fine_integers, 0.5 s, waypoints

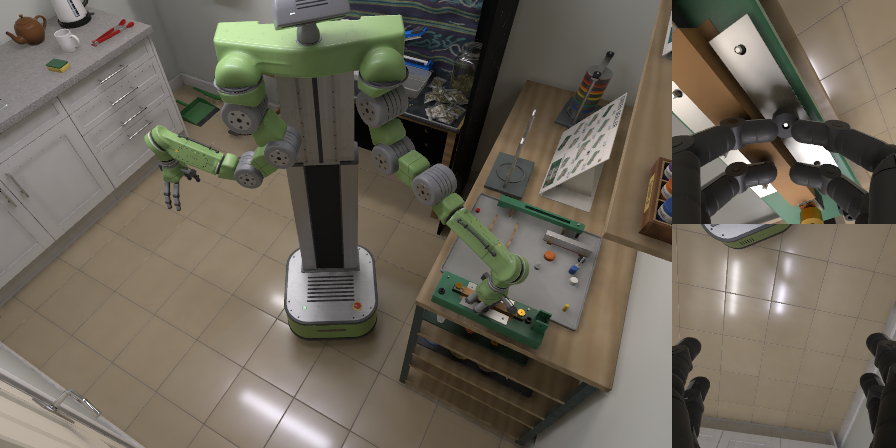R 21 -514 143, 0 0 -100, 95 -31 0, 126, tips 18 -74 147, 18 74 147, -18 74 147, -18 -74 147. L 479 504 69, -11 -5 -99, 45 -89 0, 8, tips 18 12 130, 18 -12 130, -18 -13 131, -18 12 130. Base. Camera 1136 76 1341, -62 -2 -79, 2 100 -4
2149,-51390,14323,25400,18487,34,12610,1842,-7385,14667,1842,7366,14673,-1842,7367,14673,-1842,-7368,14672,47892,50383,6937,30241,7146,-1829,814,1849,1210,12961,1842,-1204,12969,-1842,-1254,13060,-1842,1234,13035,0,0,0

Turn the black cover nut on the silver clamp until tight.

2128,-51419,14301,25393,18481,30,12610,1842,-7381,14669,1842,7362,14675,-1842,7362,14675,-1842,-7362,14675,47899,52025,6194,30599,-8034,-1836,937,1849,1273,13149,1842,-1281,13098,-1842,-1263,13053,-1842,1186,13064,8,-7,-1
